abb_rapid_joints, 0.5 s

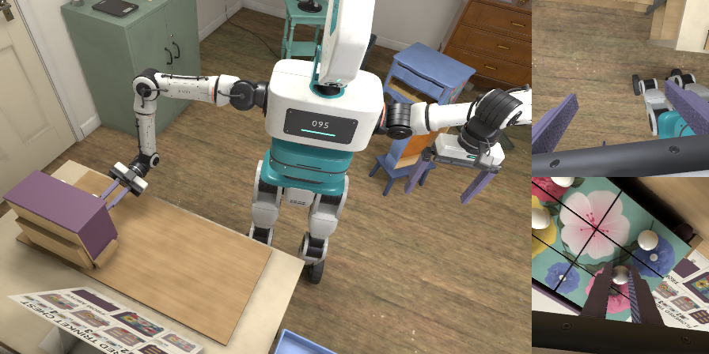R joints 31 90 -111 88 105 78 151, 357 -650 125, 97 -26 -2, 22 85 -47, 23. L joints 157 56 -119 104 -50 109 -135, 340 300 467, 0 0 -100, 0 -100 0, 128. Torso joints 400. Base. Camera 944 -82 1106, -65 -4 -75, -16 98 8
T_ROB_R: MoveAbsJ [31.2,89.8,-110.7,87.6,105.0,78.3,151.4], vmax, fine, tool0;
T_ROB_R: g_MoveTo 23.2;
T_ROB_L: MoveAbsJ [156.7,55.8,-119.4,103.7,-49.5,109.3,-134.6], vmax, fine, tool0;
T_ROB_L: g_MoveTo 128.0;
Set_torso [400.2];
Set_base [0.0,0.0,0.0];

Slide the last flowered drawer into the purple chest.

T_ROB_R: MoveAbsJ [31.3,89.7,-110.6,87.6,105.2,78.3,151.1], vmax, fine, tool0;
T_ROB_R: g_MoveTo 42.2;
